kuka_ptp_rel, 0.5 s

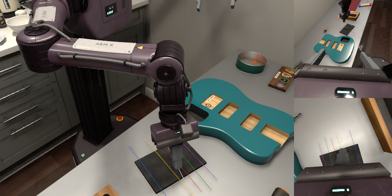R joints 87 50 -87 75 -81 -19 -28, 611 -376 86, 25 -20 -95, -62 -78 0, 0. L joints 74 69 -46 115 -67 28 -120, 483 145 319, 25 -76 -60, -97 -14 -22, 110. Torso joints 721. Camera 746 -729 622, -41 64 -64, 84 54 -1

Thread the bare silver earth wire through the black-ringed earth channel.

R: PTP_REL {A1 0.02, A2 -0.17, A3 -0.01, A4 -0.11, A5 -0.05, A6 -0.04, A7 0.06}
R: GRIP(0.3)
L: PTP_REL {A1 -0.04, A2 0.10, A3 0.02, A4 -0.05, A5 0.03, A6 0.11, A7 -0.09}
